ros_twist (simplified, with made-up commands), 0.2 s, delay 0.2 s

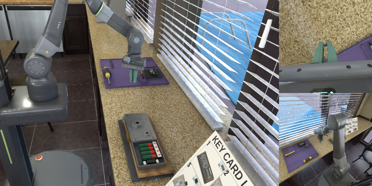R 516 -72 971, 0 0 -100, -85 52 0, 8. Base. Camera 261 -1140 1544, 23 83 -51, 97 -24 5

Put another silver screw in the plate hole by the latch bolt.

twist: {linear: {x: -0.050, y: -0.156, z: -0.003}, angular: {x: -0.04, y: -0.01, z: 0.72}}
gripper: {position: 0.000}
cmd_vel: {linear: {x: 0.000, y: 0.000}, angular: {z: 0.00}}
